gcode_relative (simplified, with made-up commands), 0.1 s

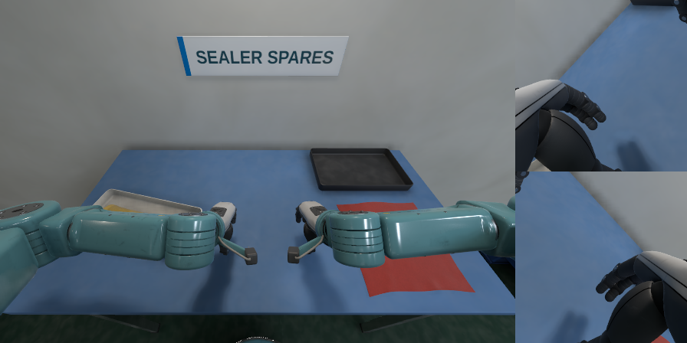R 388 -117 883, 0 0 -100, 100 7 0, 67, tips 15 6 124, 21 88 126, 4 88 126. L 386 75 883, 0 0 -100, -100 6 0, 66, tips 15 -6 124, 21 -87 126, 4 -88 125. Base. Head 0 46. Camera 155 1 1346, 70 0 -72, 0 -100 0

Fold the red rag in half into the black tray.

T1 G91 G1 X0.0 Y0.0 Z0.0 A0.0 B0.0 C0.0 S66.4
T2 G91 G1 X0.0 Y0.0 Z0.0 A0.0 B0.0 C0.0 S65.9
M100 (base) 1.3 -29.6 0.0
